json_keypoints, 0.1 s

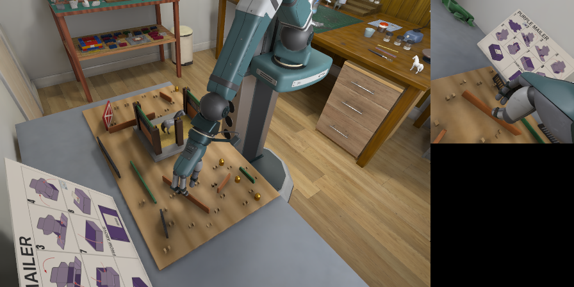R 286 -589 68, 6 -6 -100, 29 -95 8, 17, tips 15 31 124, 24 63 125, 6 63 125. Base. Camera 651 -785 653, -56 43 -70, 56 83 6
{"arm": {"points": [278.9, -581.1, 187.5, 280.9, -571.1, 66.5, 291.5, -606.3, 69.4], "thumb": [15.3, 30.7, 124.3], "index": [23.6, 62.5, 125.4], "middle": [6.3, 62.7, 125.5]}, "base": [0.0, 0.0, 0.000]}

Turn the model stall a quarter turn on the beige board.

{"arm": {"points": [279.2, -582.0, 233.5, 281.0, -570.9, 112.6, 291.3, -606.5, 115.1], "thumb": [14.9, 30.3, 124.3], "index": [23.7, 63.2, 125.5], "middle": [5.8, 63.1, 125.5]}}
